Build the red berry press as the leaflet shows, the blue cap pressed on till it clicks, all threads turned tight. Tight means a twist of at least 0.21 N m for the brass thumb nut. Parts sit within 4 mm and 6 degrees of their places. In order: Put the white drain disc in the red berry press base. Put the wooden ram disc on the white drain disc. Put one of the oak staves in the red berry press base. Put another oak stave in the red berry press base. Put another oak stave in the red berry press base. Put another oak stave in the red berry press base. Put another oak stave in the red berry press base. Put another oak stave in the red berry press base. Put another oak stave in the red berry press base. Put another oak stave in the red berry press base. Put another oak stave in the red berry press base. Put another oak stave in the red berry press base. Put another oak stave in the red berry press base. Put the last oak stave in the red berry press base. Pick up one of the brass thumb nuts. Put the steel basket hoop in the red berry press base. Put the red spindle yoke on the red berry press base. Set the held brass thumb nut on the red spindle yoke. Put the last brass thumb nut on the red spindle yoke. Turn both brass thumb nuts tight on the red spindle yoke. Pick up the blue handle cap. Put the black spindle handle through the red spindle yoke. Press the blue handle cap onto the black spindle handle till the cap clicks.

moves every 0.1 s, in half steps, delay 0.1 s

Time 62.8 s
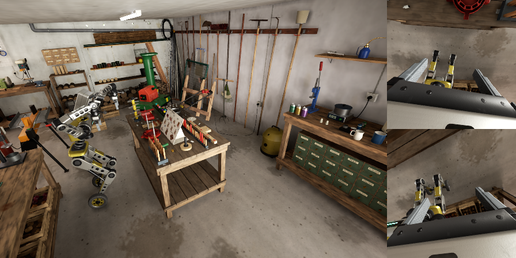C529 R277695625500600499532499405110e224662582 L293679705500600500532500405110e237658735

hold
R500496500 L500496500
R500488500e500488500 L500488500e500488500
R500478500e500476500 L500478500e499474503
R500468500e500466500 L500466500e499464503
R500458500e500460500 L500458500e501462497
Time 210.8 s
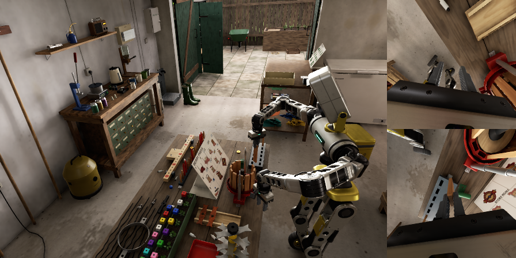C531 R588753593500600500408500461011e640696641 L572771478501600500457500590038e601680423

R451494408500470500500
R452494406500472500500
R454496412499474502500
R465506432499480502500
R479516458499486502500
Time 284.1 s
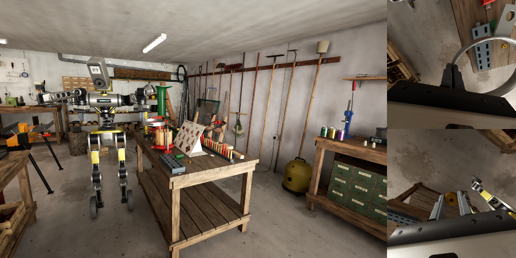C512 R309561572499600500405499532029e239520578 L410557595500600500600500500004e403500667

B451497578
B452497575
B455497571
B460497565
B465498557
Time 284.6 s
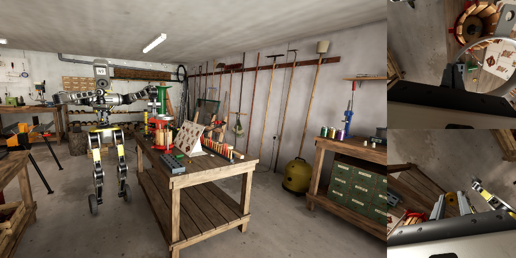C512 R324561601499600500400499508029e253520587 L417557647500600499597500524004e394500710

L499498496 B471499547
R499500498 B477499536
B485499524
R497502497 L500498496 B493500511
R498502494 L502498493
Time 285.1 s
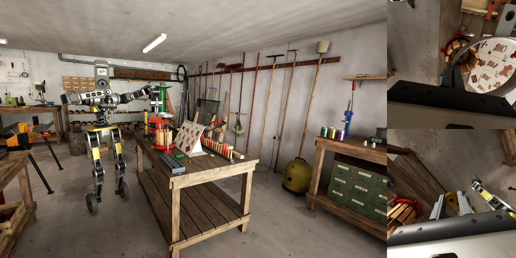C512 R329560617500600500400500494029e262520595 L414557677500600499593500538004e381499740

hold
hold
R499498503 L499496503
hold
hold
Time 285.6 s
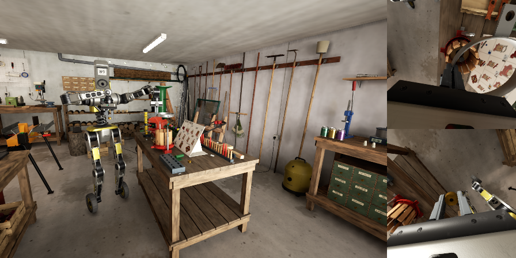C512 R329561617500600500400500494029e262520595 L414557676500600500593500538004e381500740

hold
L497508492
L494522483501502497500
L490538472501506497500
L488548466500506496500
L487550464502506495500
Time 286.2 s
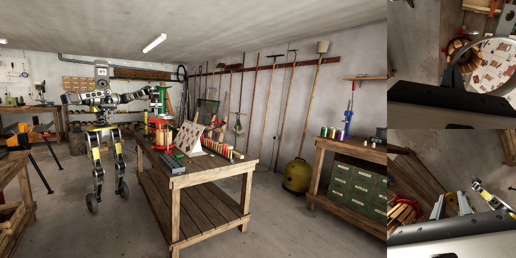C512 R329561617500600500400500494029e262520595 L413564672500600500594500535004e381503735

L490546467502504495500
L495538481
L498528494500500496500
L500514500
L500502500
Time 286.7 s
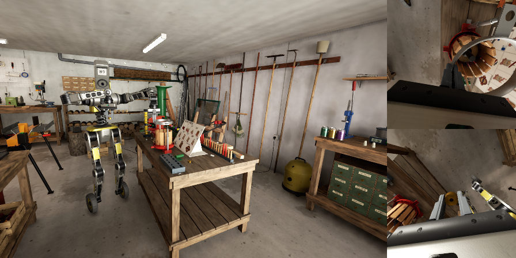C512 R329561617500600500400500494029e262520595 L411574666502600501594498533004e381507731

hold
hold
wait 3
L503496501
hold
L500496500
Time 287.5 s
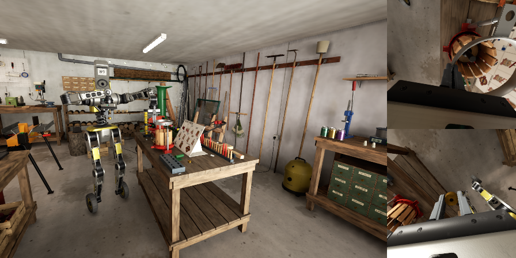C512 R329561617500600500400500494029e262520595 L411575666502600501594498533004e381507731

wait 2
L502506499
L504518499501498497500
L504528499501496497500
L502530499
L500530500
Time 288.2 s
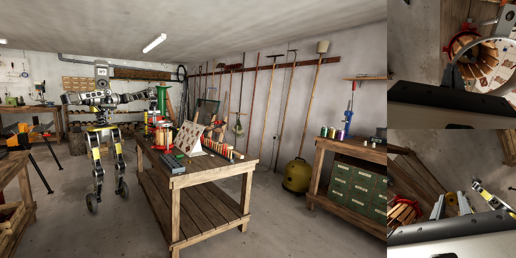C512 R329561617500600500400500494029e262520595 L412578666502600501594498535004e382509730

L500530500
L500530500
L500526500
L500514500
hold
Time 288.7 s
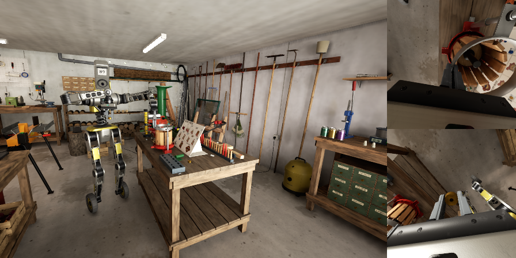C512 R329561617500600500400500494029e262520595 L412588666502600501594498535004e382514729

hold
hold
L503502501497500503500
L503510501494500507500
L501518502493500511500
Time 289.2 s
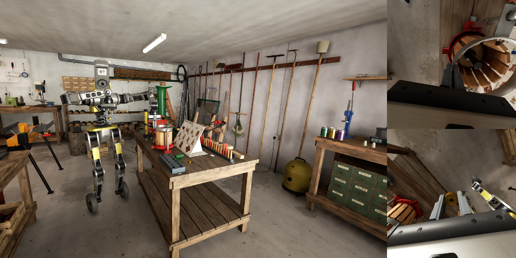C512 R329561617500600500400500494029e262520595 L412589666500600499594501535004e383514729

L500518500494500513500
L500516500495500510500
L502512499496500506500
hold
hold
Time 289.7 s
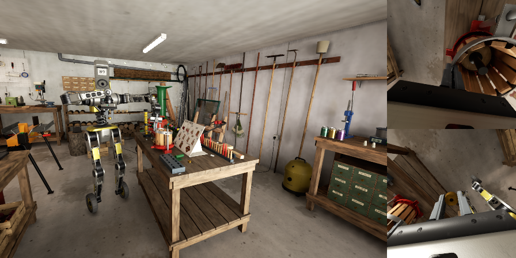C512 R329561617500600500400500494029e262520595 L412594666489599493593512534004e383520730

hold
L501500502498500501512
hold
hold
L500500500502500499500
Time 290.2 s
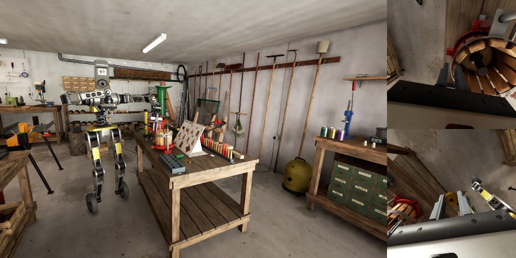C512 R329561617500600500400500494029e262520595 L412593666489599492593513534016e384520731

L498486501
L496462501
L488446513502500493500e500452523
L469440533505500485500e500434547
L455440544506500483500e498434563
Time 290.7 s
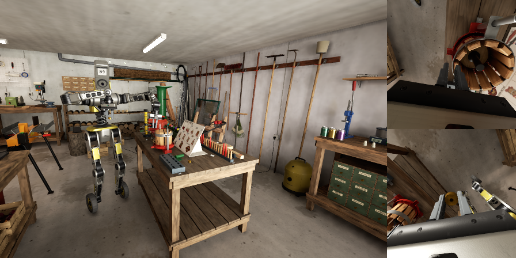C512 R329561617500600500400500494029e262520595 L409583669494600494594507534016e383511736

L450444548506500487500e496448563
L453452545504500492500
L462462535
L475476524
L489490510
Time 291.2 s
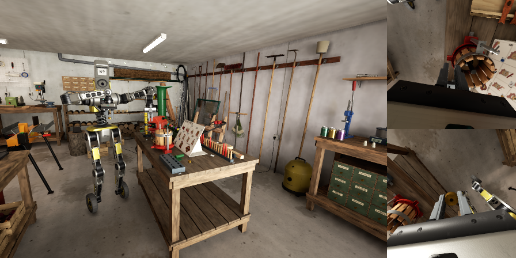C512 R329561617500600500400500494029e262520595 L398572679502600497594500534016e382502750

hold
hold
L500500500
hold
hold
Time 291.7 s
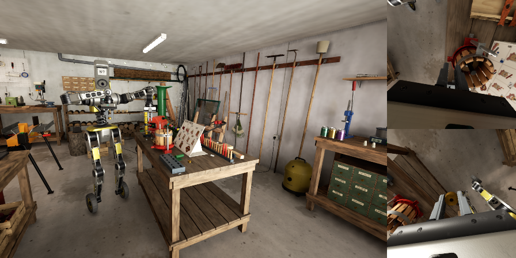C512 R329561617500600500400500494029e262520595 L398572679501600497594500534016e382502750

B500500505
B500500515
L500500500 B500500528
L501500502 B500500540
R503500501 B500500551
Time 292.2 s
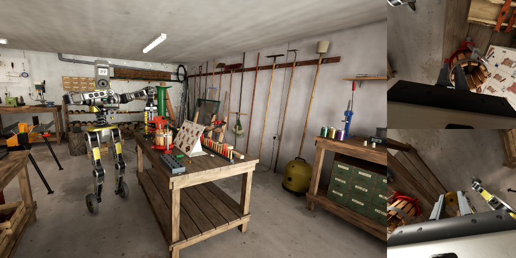C512 R334561621500600500401500488029e267520595 L399572687501600497592500540016e381502755

L501500504 B500500561
R501500502 B500500569
B500500574
R501498502 B500500576
B500500577
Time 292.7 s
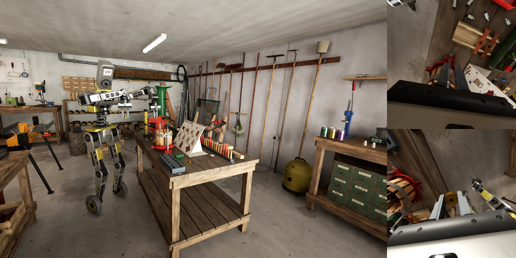C512 R356561641499600500407499464029e295520599 L403572721502600497579500561016e368502781

B500500577
B500500574
B500500568
B500500559
R499500498 B500500550
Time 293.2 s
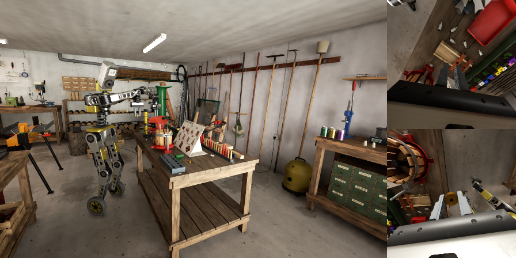C512 R374561670499600500421499439029e331520614 L395572760503600498558500581016e343502810

L499500498 B500500539
R499500498 B500500528
L501500497 B500500515
R499500496 L500500496
hold
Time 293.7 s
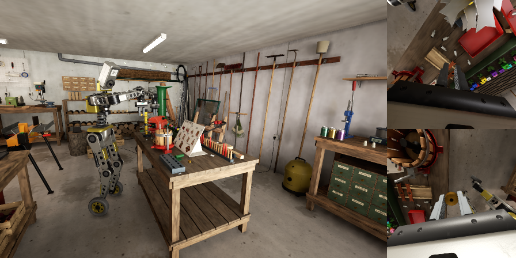C512 R377561679500600500427500432029e339520620 L391572771503600498551500586016e334502816

hold
L501500502
hold
hold
hold
L508504527500490500538
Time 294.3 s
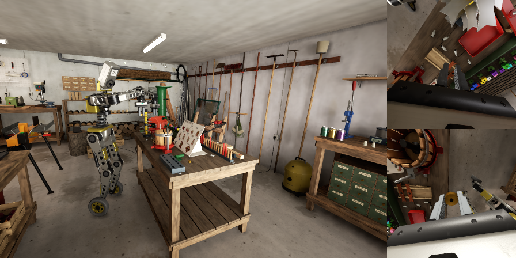C512 R377561679500600500427500432029e339520620 L391572771503600498551500586016e334502816

L517510558500480500500
L523514581501472502500
L525514591501466502500
L522518594500464500500e486528526
L517522594500464500500e484532527
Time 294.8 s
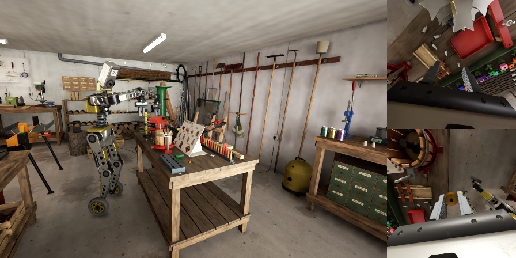C512 R377561679500600500427500432029e339520620 L395574786502600499534500594054e332505820

L510526590500466500500e485524523
L502530587503466501500
L490536583503466501500
L483540581500466500500e473534531
L473544578500464500500
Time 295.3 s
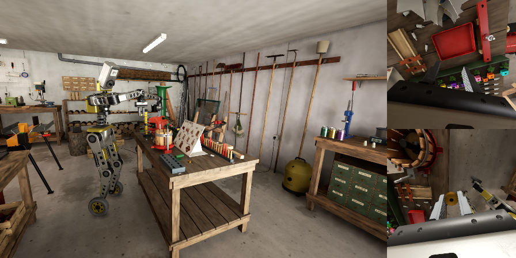C512 R377561679500600500427500432029e339520620 L396583812501600500498500600054e326514828

L464548575501464502500
L458550571501466502500
L453554569500466500500
L450556567500466500500
L451554565500466500500e464530524
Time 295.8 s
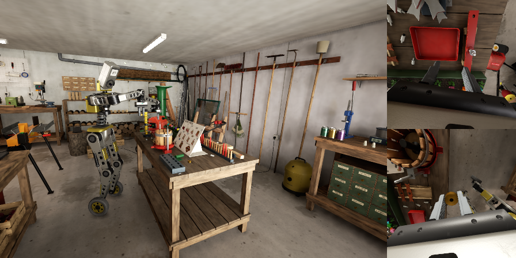C512 R377561679500600500427500432029e339520620 L387595830501600500469500595054e318519835

L465550549500474500500
L478542532500484500500
L490524514
L496508506
L500500500
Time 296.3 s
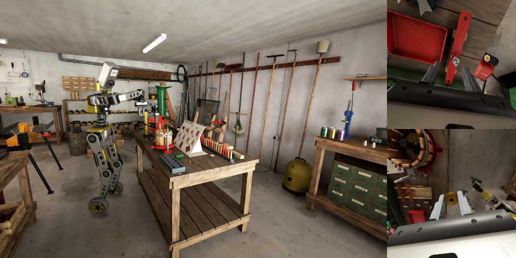C512 R377561679500600500427500432029e339520620 L379607841500600500451500587054e312524838

hold
hold
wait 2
L501500497
hold
hold
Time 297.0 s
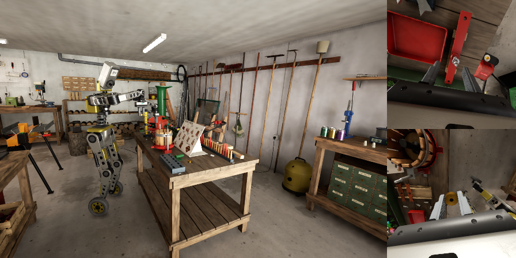C512 R377561679500600500427500432029e339520620 L379607841500600500451500587054e312524838

hold
L494522513501498502500
L491546522
L494566517
L498574507
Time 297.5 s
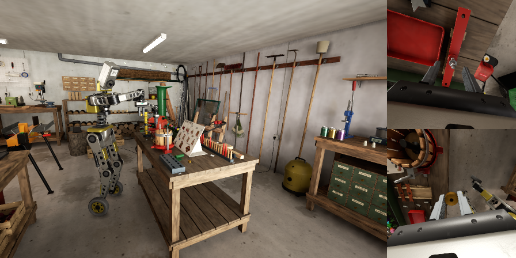C512 R377561679500600500427500432029e339520620 L378615844499600500450500587054e314527837

L500576500
L500570500
L500558500
L500544500
L500524500
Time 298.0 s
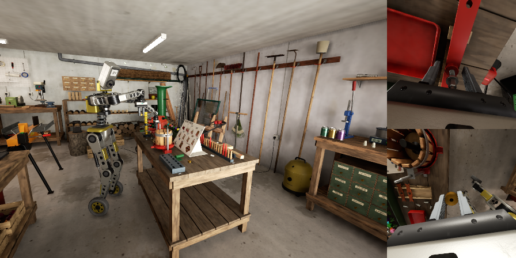C512 R377561679500600500427500432029e339520620 L377632844499600500450500587054e320535833

hold
hold
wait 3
L501500502
hold
hold
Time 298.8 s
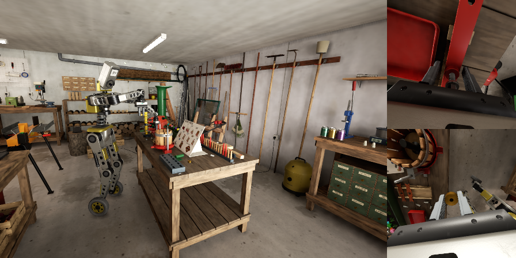C512 R377561679500600500427500432029e339520620 L377633844500600500450499587054e320536833

hold
L500500500500500500460
L500500500500500500460
L500500500500500500460
L500500500500500500490
L500482500500500500490
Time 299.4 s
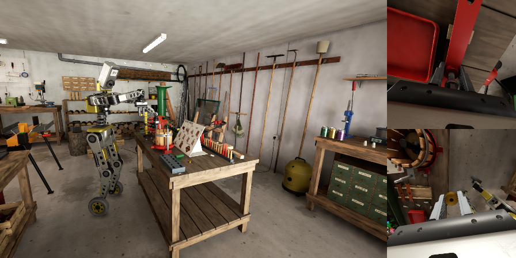C512 R377561679500600500427500432029e339520620 L377633844500600500450499587032e320536833

L500454500500500500490
L503420501
L500394500
L500384500
Re500500500 L502386499e468460516
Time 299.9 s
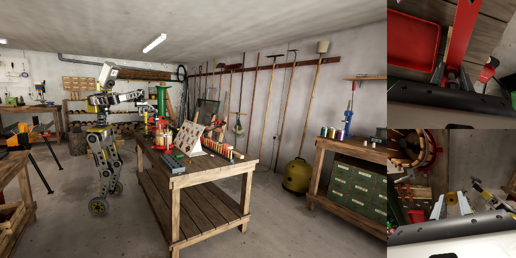C512 R377561679499600500427499432029e339520620 L377619845499600500451499587032e315529837

L502390499e471468513
L501390497e474472510
L499390498e479476508
L500390500e482476504
L500390500e490478502
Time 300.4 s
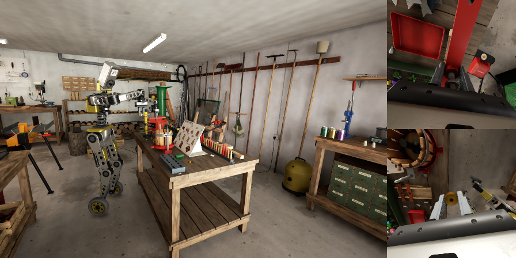C512 R377561679499600500427499432029e339520620 L377588844499600500450499587032e306520840

L501388497e497476499
L501388497e499474496
L502390499e506474493
L502400499e505474492
L499418498e510476492
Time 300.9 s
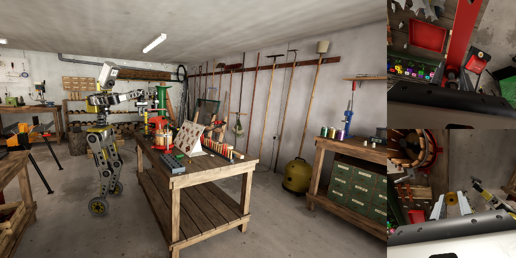C512 R377561679500600500427500432029e339520620 L377559845500600500450500587032e307513839

L499444498e506482493
Le505490496
L500492500
L500496500
hold
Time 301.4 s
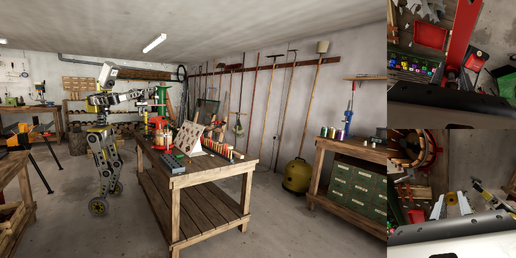C512 R377561679499600500427500432029e339520620 L377551845499600500450499587032e307511838

B500500498
L499494498 B500500492
B500500482
B500500472
R499500496 L500494496 B500500464
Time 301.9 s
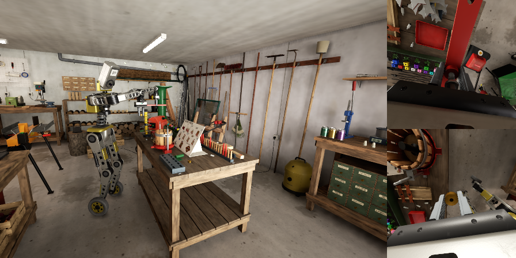C512 R376561677500600500425499434029e337520618 L381551842499600500453500588032e310511837

B500500456
L501494497 B500500447
L501494497 B500500440
R499500496 B500500434
B500500429
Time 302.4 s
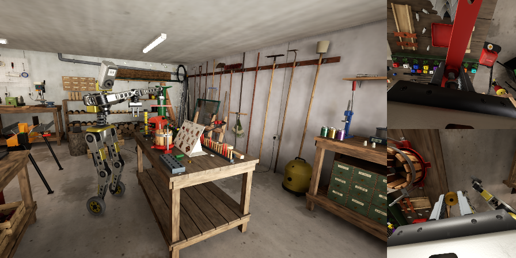C512 R368561658500600500415500448029e319520607 L401550819499600500469500595032e331511827

L499494498 B500500425
B500500421
B500500419
B500500418
L497494499 B500500418
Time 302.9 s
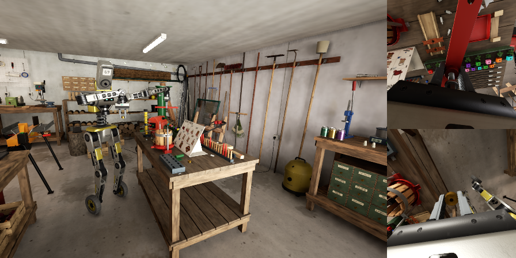C512 R347561631500600500403500474029e286520597 L425551777499600500497499600032e360511804

B500500418
B500500420
B500500424
B500500429
B500500434
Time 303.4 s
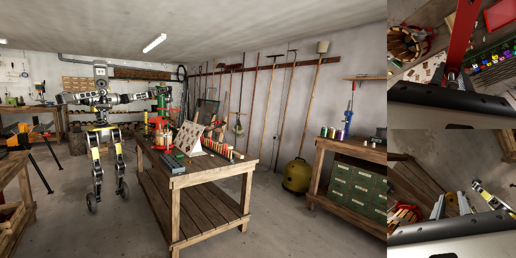C512 R316561609500600500400500506029e243520597 L436550722500600501529499596032e385511766

B500500440
L499494503 B500500446
B500500454
R501498502 B500500463
L499494503 B500500472
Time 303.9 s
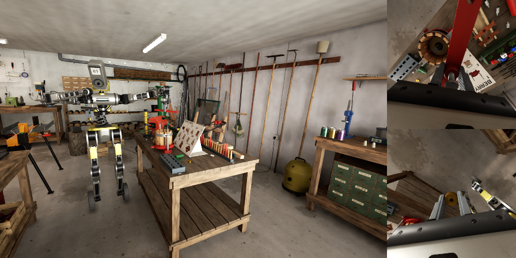C512 R294561602500600500403500525029e224520602 L434550690500600501547499588032e392511746

B500500481
B500500490
R501500502 L500494504
hold
hold
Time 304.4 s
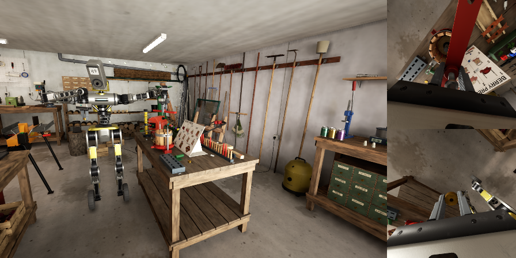C512 R288561600500600500405500531029e218520605 L433550680500600501552499585032e393511739

hold
L500498500500504500500
L508520497500520500500
L516544492500540500500
L524566489500556500500
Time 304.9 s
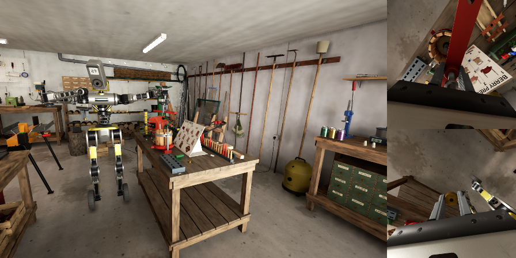C512 R288561600500600500405500531029e218520605 L434554680500600501560500580032e394512738

L525574487498562501500
L520568491498550501500
L512552493499532498500
L506526498499514498500
hold
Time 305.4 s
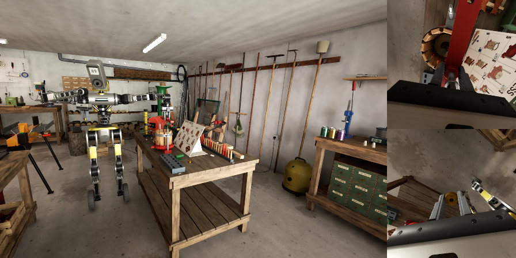C512 R288561600500600500405500531029e218520605 L439572677500600500588500547032e395517734

L498494501500500500500
hold
L496494500
L479496489
L463498480
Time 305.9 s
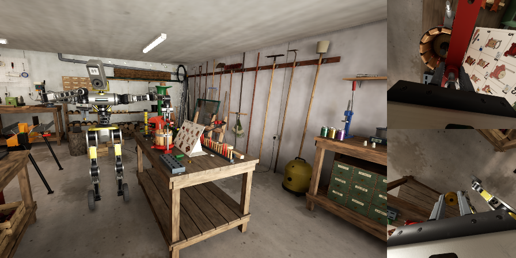C512 R288561600500600500405499531029e218520605 L438572677500600500588500547032e395517735

L462502478
L473510484
L485518493
L493522498
L498522501
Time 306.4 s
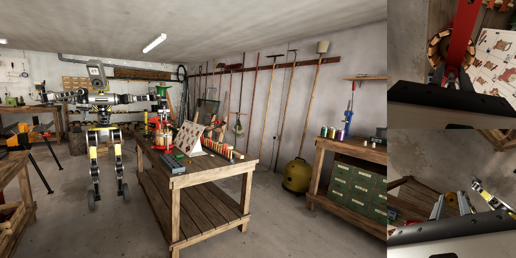C512 R288561600500600500405500531029e218520605 L432577673500600500588500547032e395518735

L500522500
L500522500
L500520500
L498510501
hold
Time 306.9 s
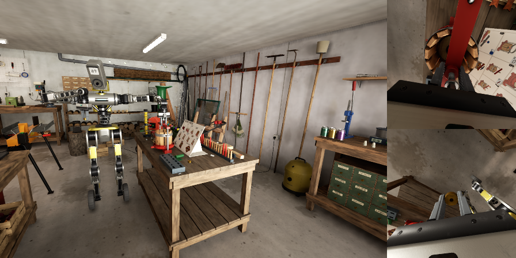C512 R288561600500600500405500531029e218520605 L432583673500600500588500547032e395520735

hold
hold
L500500500500500500520
hold
hold
hold
